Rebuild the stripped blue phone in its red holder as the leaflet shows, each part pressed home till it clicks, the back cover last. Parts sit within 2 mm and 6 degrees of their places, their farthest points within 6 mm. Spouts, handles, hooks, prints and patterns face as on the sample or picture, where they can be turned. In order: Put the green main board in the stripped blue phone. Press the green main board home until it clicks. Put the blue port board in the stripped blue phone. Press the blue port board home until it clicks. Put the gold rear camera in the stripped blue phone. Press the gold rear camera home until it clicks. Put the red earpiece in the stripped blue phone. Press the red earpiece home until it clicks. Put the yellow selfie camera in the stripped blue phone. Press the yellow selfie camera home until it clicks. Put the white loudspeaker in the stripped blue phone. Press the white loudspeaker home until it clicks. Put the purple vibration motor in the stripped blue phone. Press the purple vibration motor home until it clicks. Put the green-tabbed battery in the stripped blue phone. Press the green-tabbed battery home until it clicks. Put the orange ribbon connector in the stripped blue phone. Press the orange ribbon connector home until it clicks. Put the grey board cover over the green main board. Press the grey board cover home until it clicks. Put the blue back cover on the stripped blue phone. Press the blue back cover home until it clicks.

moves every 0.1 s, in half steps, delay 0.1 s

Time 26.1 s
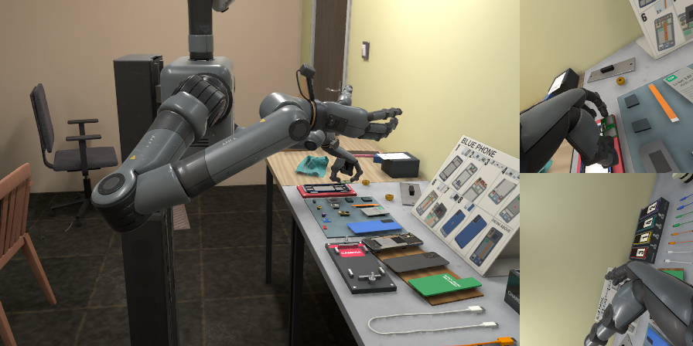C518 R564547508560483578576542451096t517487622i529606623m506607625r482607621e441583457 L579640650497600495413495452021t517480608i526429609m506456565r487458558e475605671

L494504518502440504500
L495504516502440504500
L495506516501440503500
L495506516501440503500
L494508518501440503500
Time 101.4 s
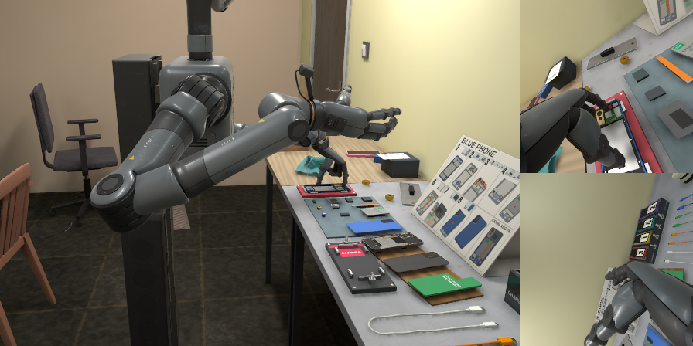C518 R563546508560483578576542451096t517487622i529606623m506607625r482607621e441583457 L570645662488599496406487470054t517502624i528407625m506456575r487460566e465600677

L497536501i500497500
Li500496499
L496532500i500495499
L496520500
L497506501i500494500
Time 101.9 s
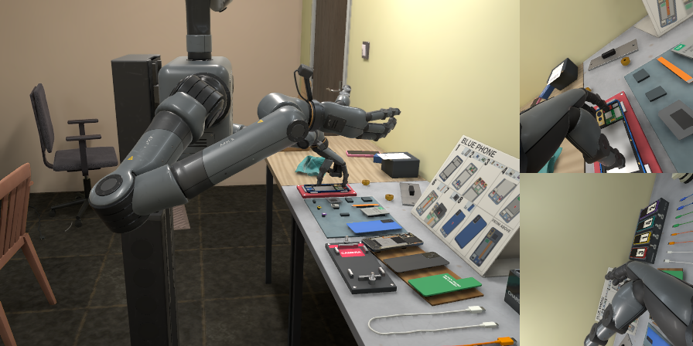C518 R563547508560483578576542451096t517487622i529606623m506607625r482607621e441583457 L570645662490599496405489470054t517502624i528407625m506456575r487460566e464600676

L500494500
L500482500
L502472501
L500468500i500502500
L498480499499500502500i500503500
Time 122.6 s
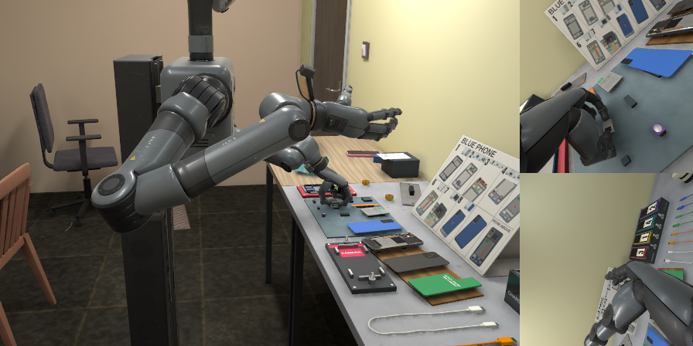C518 R564547508560483578576542451096t517487622i529606623m506607625r482607621e441583457 L566651621499600500400499498009t517472608i525438609m506456569r487460561e471601676

L500492500e503492507
L501484503
L496476511500498500500t501496499i500504499m500499498r500499499
R500500500 L490472524500496500500
L481474547499492502500
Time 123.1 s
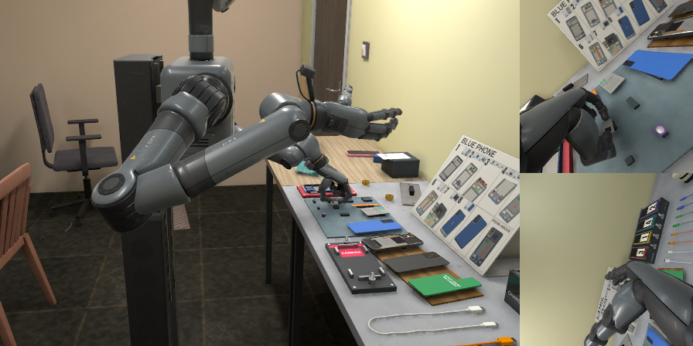C518 R564547508560483578576542451096t517487622i529606623m506607625r482607621e441583457 L566647622500600500400500497009t517472608i525438609m506456566r487458559e470598679

L474480571501488503500
L467488590500484504500
L464496600500482504500
L461504605501482505500e440444527
L462508603501482505500e444446520
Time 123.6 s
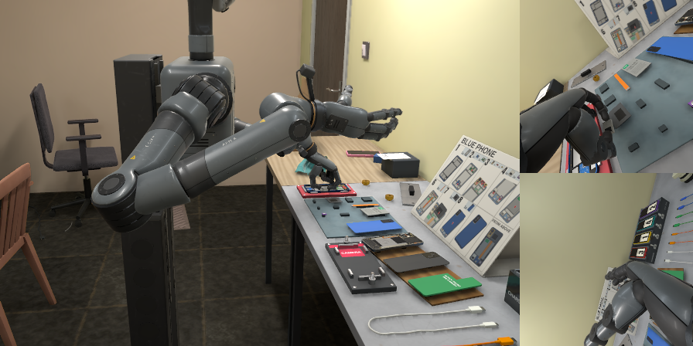C518 R564547508560483578576542451096t517487622i529606623m506607625r482607621e441583457 L557643644496600499401496484009t517472608i525438609m506455565r487458558e455585687

L467512594500482504500e452458511
L471516580501486503500
L480516558501490503500
L488512535501494503500
L495508516502496501500
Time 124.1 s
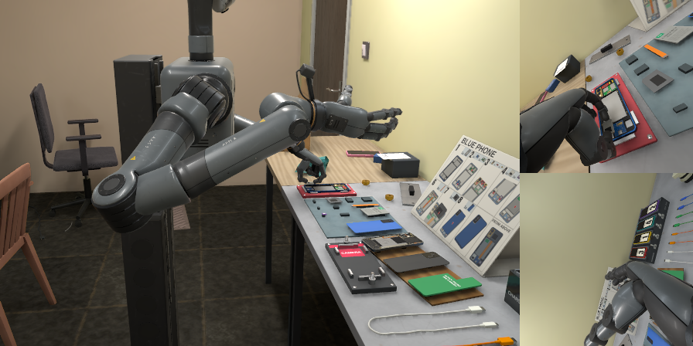C518 R564547508560483578576542451096t517487622i529606623m506607625r482607621e441583457 L550647665493600498404493471009t517472608i525438609m506455565r487458558e446578688

hold
hold
hold
hold
L501508498499500506500
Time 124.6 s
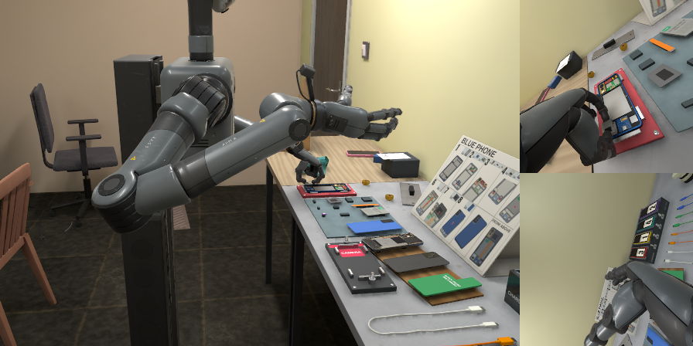C518 R564547508560483578576542451096t517487622i529606623m506607625r482607621e441583457 L549647666493600499405493470009t517472608i525438609m506455565r487458558e445578688

L503514499497502510500
L503512499498502508500
L501508498
hold
hold
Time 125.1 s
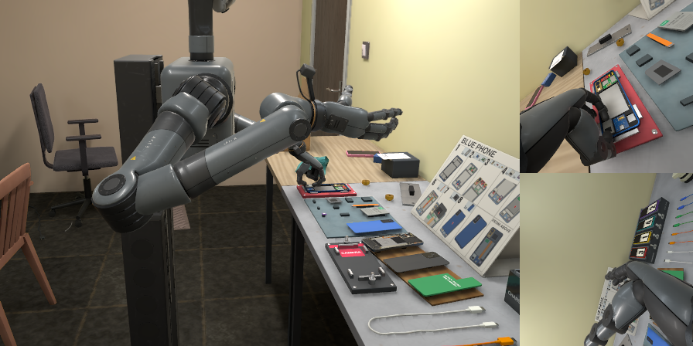C518 R564547508560483578576542451096t517487622i529606623m506607625r482607621e441583457 L550650666488599498405487471009t517472608i525438609m506455565r487458558e449578689

hold
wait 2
Lt500498499i500502499
Lt501500500i500501500
Lt500501500i500499500
Lt500502500i500498500
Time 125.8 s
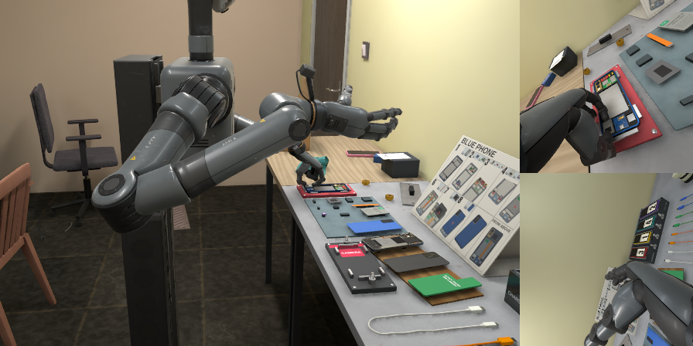C518 R564547508560483578576542451096t517487622i529606623m506607625r482607621e441583457 L550650666488599497405487471010t517473608i525438609m506455565r487458558e449578689

Lt500503500i500497500
Lt500504500i500496500
Lt500505500i501493500m500501504r500501503
Lt500505500i501495500m500501507r500501505
Li500498500m500501507r500501506
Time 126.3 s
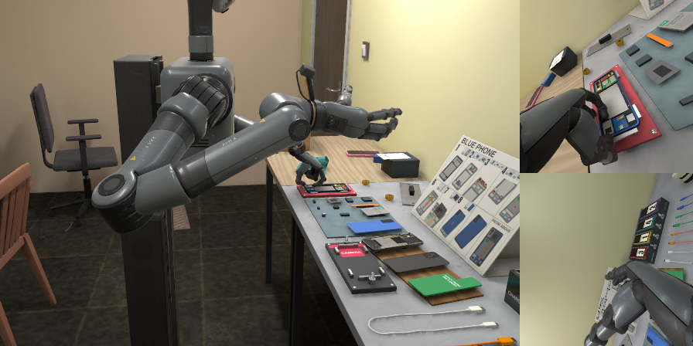C518 R564547508560483578576542451096t517487622i529606623m506607625r482607621e441583457 L550650666488599498405487471019t517478608i526431609m506456569r487459561e449578689

Lt500499500m500500505r500501505
Lt500497500m500500503
L499498502m500500502r500500502
Lr500500501
Lm500500501
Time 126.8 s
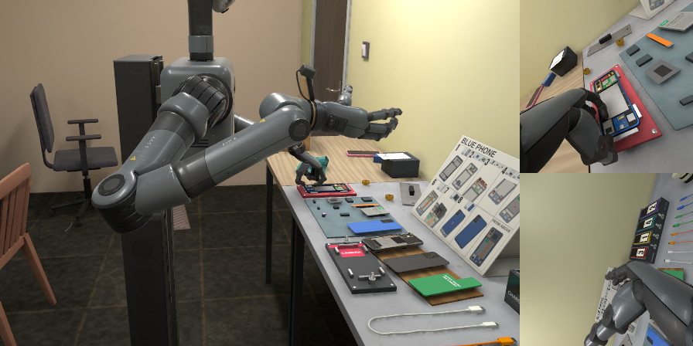C518 R564547508560483578576542451096t517487622i529606623m506607625r482607621e441583457 L549650666488599498405487471017t517477608i526431609m506456574r487460566e448578689

L501494498t500506500i501494500
L501486498t500512504i501488504
L498482499t499516510i501484511
L496482500t500516514i501486514
L491480499t500514511i501488510
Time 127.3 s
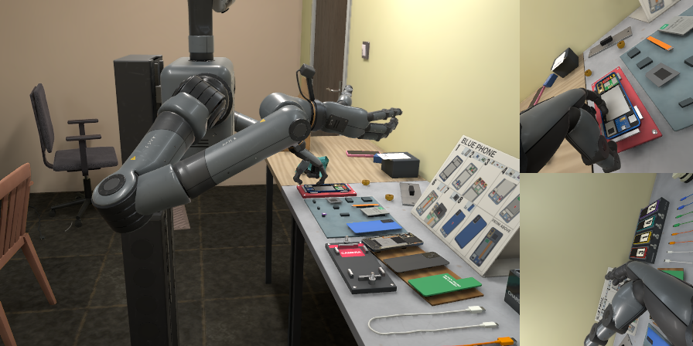C518 R564547508560483578576542451096t517487622i529606623m506607625r482607621e441583457 L549647666488599498405487471041t517493618i527414620m506456575r487460566e448577689

L485480498
L480480498499500502500i500495502
L479480497t500502501
L478486498499500502500e484480500
L479494499t500501500e484482500
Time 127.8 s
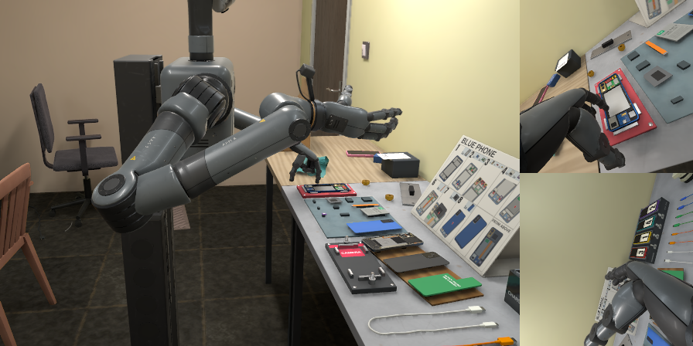C518 R564547508560483578576542451096t517487622i529606623m506607625r482607621e441583457 L544641665487599497405486471055t517502624i528405625m506456575r487460566e443572689

L480498498499500502500
L479500497
L479500497499500502500
L480500495
L483500497499500502500
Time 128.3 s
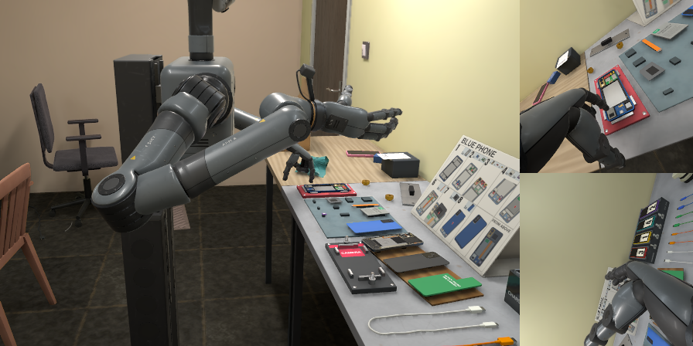C518 R564547508560483578576542451096t517487622i529606623m506607625r482607621e441583457 L538641664486599496405485471055t517502624i528405625m506456575r487460566e438569688

L488500500
L494500499
hold
hold
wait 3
L500506500497500501500
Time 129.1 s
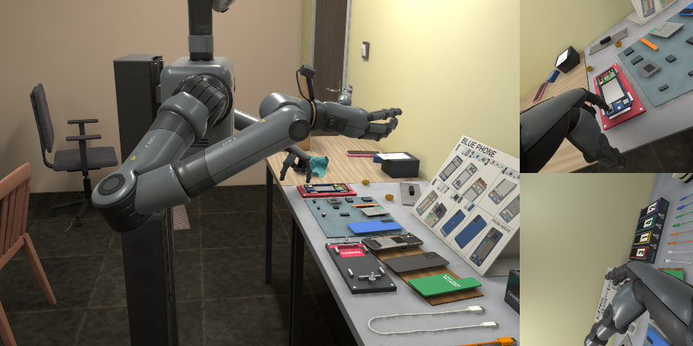C518 R564547508560483578576542451096t517487622i529606623m506607625r482607621e441583457 L537641664485599496405484471055t517502624i528405625m506456575r487460566e437569688

L500512500
L500512500
L499510502
L500516500
L498520499
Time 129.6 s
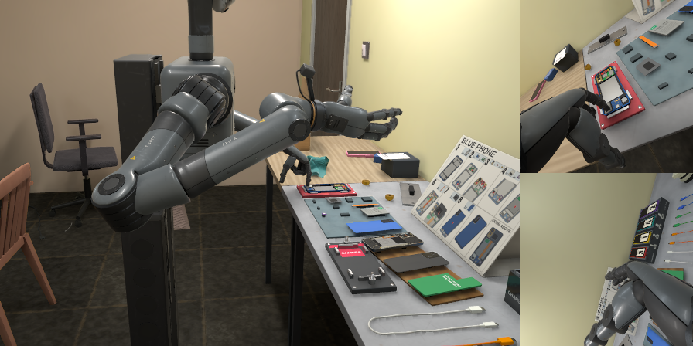C518 R564547508560483578576542451096t517487622i529606623m506607625r482607621e441583457 L537644664485599495405484471055t517502624i528406625m506456575r487460566e437570687

L497526498
L497532498i500498499
L497534501
L496534500
L496534500497500512500i500496500
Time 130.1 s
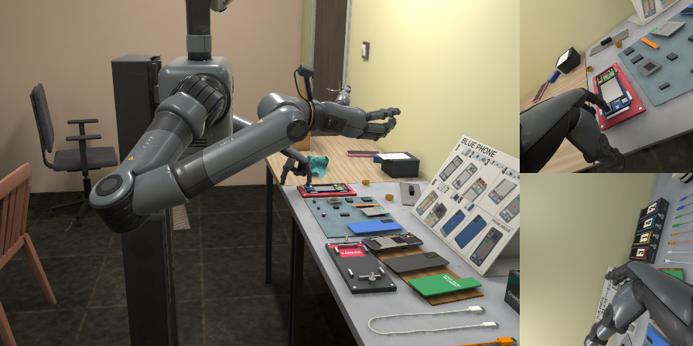C518 R563547508560483578576542451096t517487622i529606623m506607625r482607621e441583457 L537645664490599496405489471054t517502624i528408625m506456575r487460566e436572686

R508500502 L496530500
L496518500i500495500
L496506500i500494500
L498494499
R504500505 L497482501e511476513
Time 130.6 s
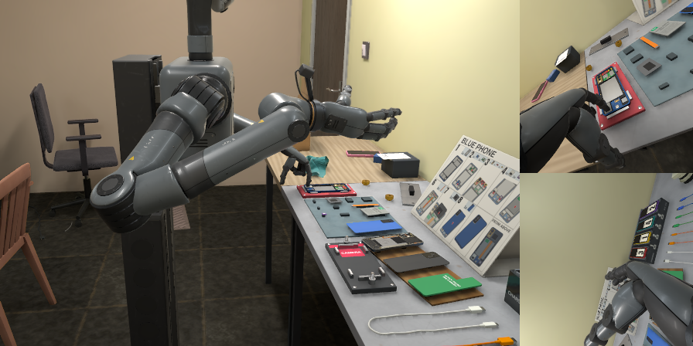C518 R564547508560483578576542451096t517487622i529606623m506607625r482607621e441583457 L537644664487599495405486471056t517502624i528404625m506456575r487460566e436571687

L500470500e506474513
L498470499i500502500
L498482499
L499494502i500502500
Li500501500
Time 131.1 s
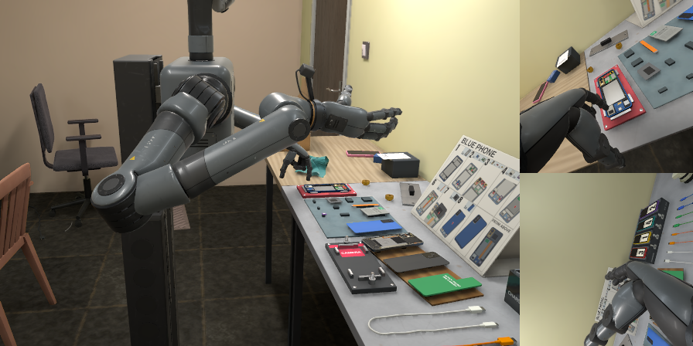C518 R564547508560483578576542451096t517487622i529606623m506607625r482607621e441583457 L536639664484599495406484471055t517502624i528405625m506456575r487460566e437567688

hold
L501500498
hold
hold
hold
L502500497500504500500t500495500i499506499
